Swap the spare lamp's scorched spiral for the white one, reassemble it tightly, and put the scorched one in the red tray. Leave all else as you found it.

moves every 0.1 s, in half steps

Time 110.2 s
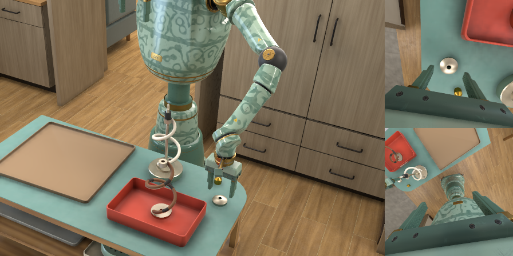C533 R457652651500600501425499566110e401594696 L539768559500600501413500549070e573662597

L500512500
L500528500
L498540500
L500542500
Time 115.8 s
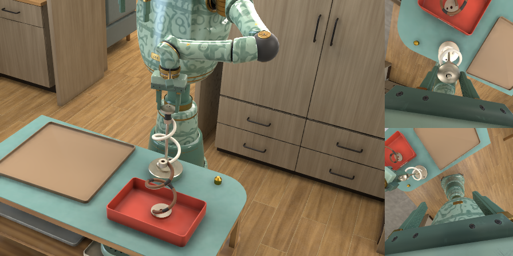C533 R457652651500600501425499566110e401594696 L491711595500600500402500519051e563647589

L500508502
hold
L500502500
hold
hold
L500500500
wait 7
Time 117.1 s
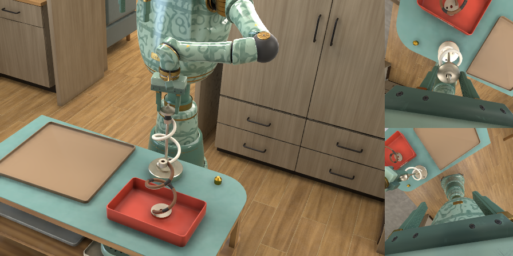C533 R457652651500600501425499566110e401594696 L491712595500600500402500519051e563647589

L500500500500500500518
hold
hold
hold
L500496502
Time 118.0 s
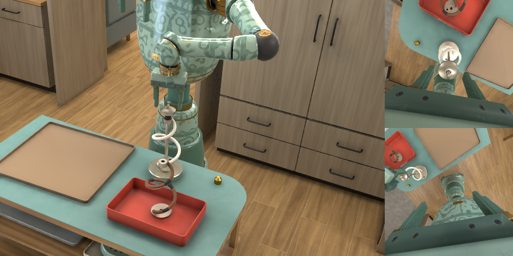C533 R457652651500600501425499566110e401594696 L491707595500600500402500519069e563646589

L508438501
L520442496500498498489
L545458491500496498500
L569478486500494500479
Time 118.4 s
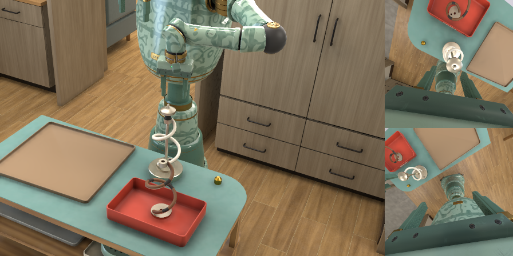C533 R457652651500600501425500566110e401594696 L498696593500600500401500517048e568640590

L585500483500494500500
L589522482500494500496
L579544483500494500500
L567564487500492498500
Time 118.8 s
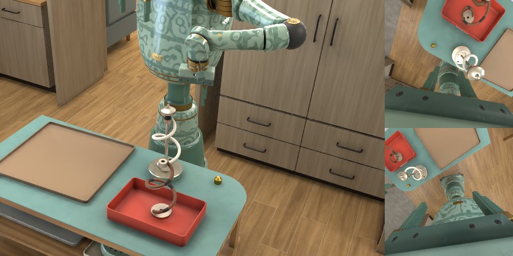C533 R457652651500600501425499566110e401594696 L515702589499600500401499512044e585639599

L555582488500492498500
L547592489500492500500
L543598491500494500500
L543598491500494500500
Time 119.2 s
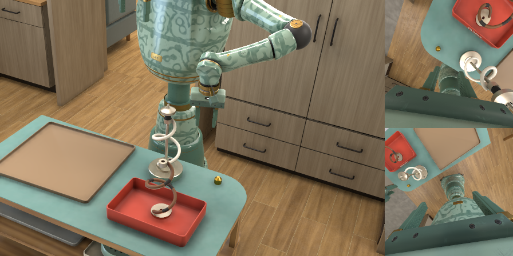C533 R457652651500600501425499566110e401594696 L524722587500600500400500507044e590641603

L543598491500494500500
L543598491498492500500
L542598493498492500500
L542596493498494500500
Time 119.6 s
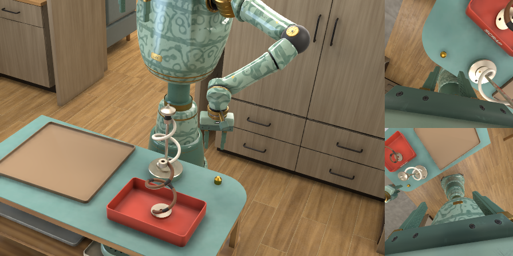C533 R457652651500600501425499566110e401594696 L533743585500600500400500501044e590645603

L535592492500494500500
L530584495
L518570496
L510556499498498500500e479522490
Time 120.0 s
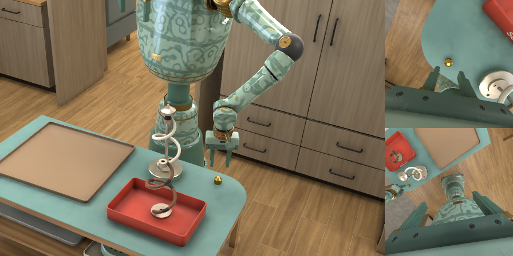C533 R457652651500600501425499566110e401594696 L538760584500600501400500499044e586652601

L504538500
L500522500
hold
L500502500
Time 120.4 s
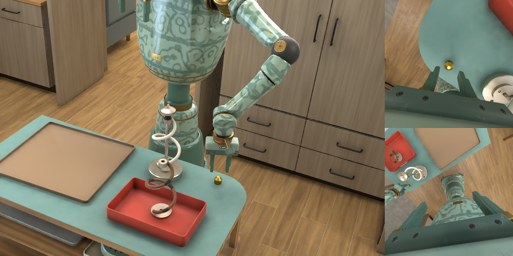C533 R457652651500600501425499566110e401594696 L539765584500600500400500498044e583654600

hold
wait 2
L500510502
L500524502
L500536502
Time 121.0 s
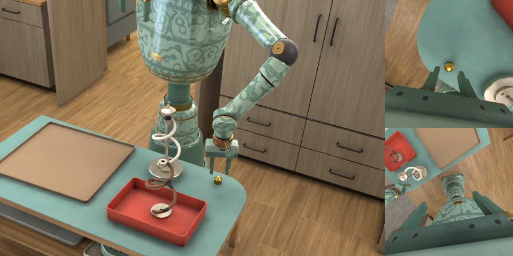C533 R457652651500600501425499566110e401594696 L539768584500600500400500498044e582656600

L498540500
L500540502
L500536502
L500526502
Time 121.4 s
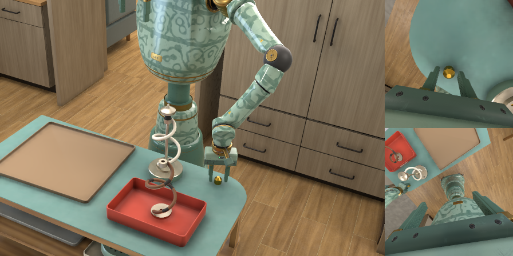C533 R457652651500600501425499566110e401594696 L538776584500600500400500498044e578661599

L500516500
hold
L500502500
hold
L500500502500500500470
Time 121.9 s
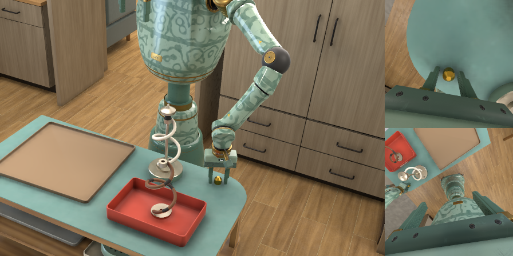C533 R457652651500600501425499566110e401594696 L538778584500600500400500498044e577663599

hold
hold
hold
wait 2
L500490500
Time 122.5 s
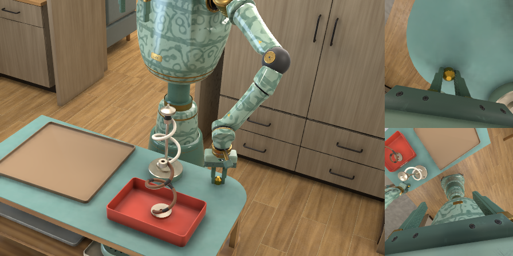C533 R457652651500600501425499566110e401594696 L539778584500600500400500498025e577663599

L500476500
L498456500
L498438500
L492424501
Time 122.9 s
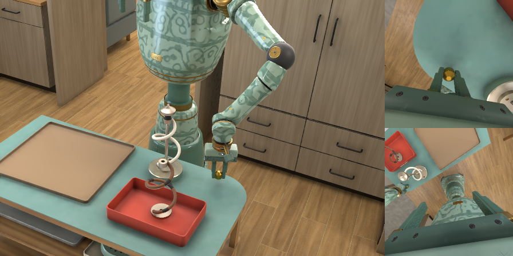C533 R457652651500600501425499566110e401594696 L538770584500600500400500498025e581658600

L486414504500496500500
L479406506502494500500
L471400507502494500500
L463396508500492500500
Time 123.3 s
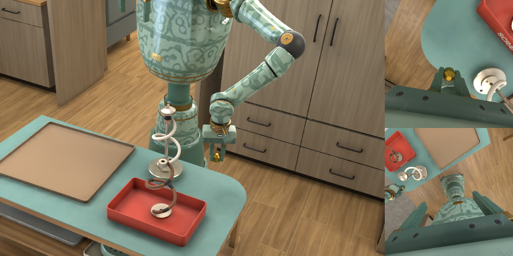C533 R457652651500600501425499566110e401594696 L534750585500600500400500495025e587648602

L461394508500490500500
L461392510502490500500
L461392510502492500500
L461394508500492500500
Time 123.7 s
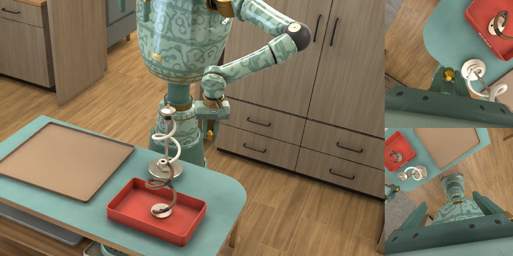C533 R457652651500600501425499566110e401594696 L527728587500600500401500489025e590642603

L459394509500490500500
L457398511502490500500
L451404511502492500500
L439422513502492500500e456492467
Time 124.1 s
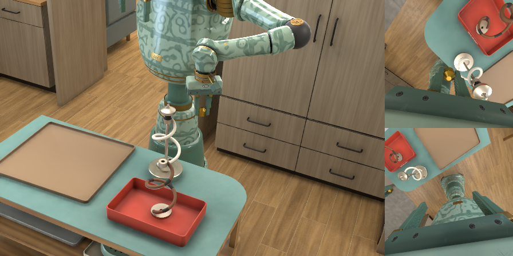C533 R457652651500600501425499566110e401594696 L518707589500600500402500483025e588640601

L427440516500490500500
L412462520500490500500
L406480523500492500500
L421492517500494502500
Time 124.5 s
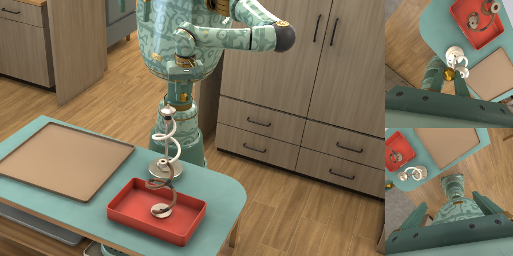C533 R457652651500600501425499566110e401594696 L501698593501600500403501476025e573640592

L445496512500496502500
L475498507
L492500505
L500500502
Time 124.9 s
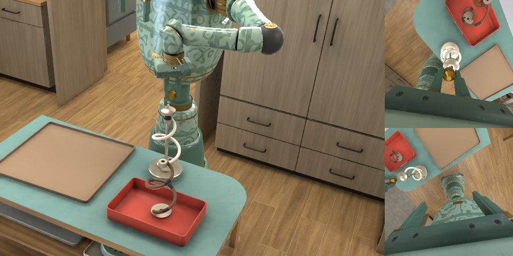C533 R457652651500600501425499566110e401594696 L494698594500600500403500475025e566640589

hold
hold
L490510503
L485520506
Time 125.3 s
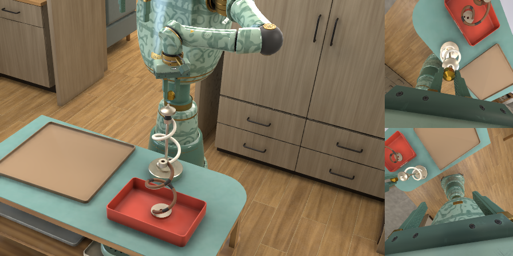C533 R457652651500600501425499566110e401594696 L493699595500600500403500475025e566641589

L487522506
L494520503
L498520502
L500518502
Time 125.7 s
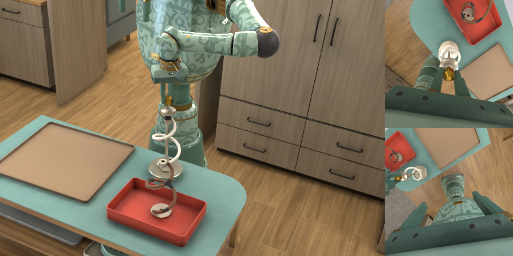C533 R457652651500600501425499566110e401594696 L491704595500600500403500475025e563643589

L500518500
L500516500
L500512502
L502506502
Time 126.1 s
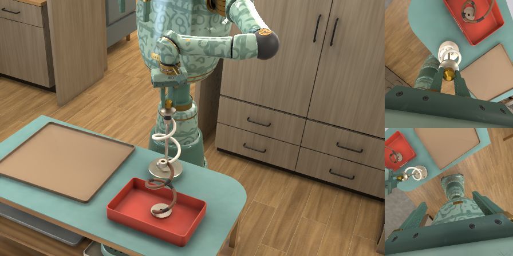C533 R457652651500600501425499566110e401594696 L491707595500600500403500475025e563645589

L500502502
hold
L500502502
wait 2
L500502502500504502500
L500502502500516502500
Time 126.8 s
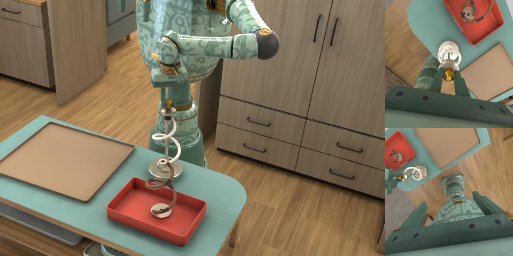C533 R457652651500600501425499566110e401594696 L491707595500600500403500477025e563645589

L500502502500556500500
L500502502500598500500
L500502502500620500500
L500502502500624500500
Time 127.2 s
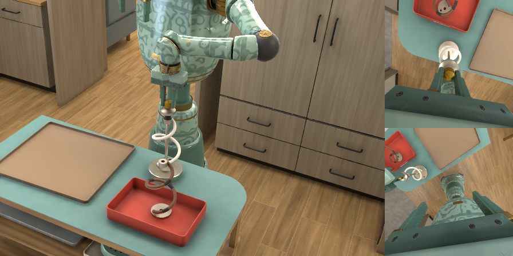C533 R457652651500600501425499566110e401594696 L491707595500600500410500543025e564646589

L500502502500624500500
L500502502500626500500
L500502502500626500500
L500502502500624500500
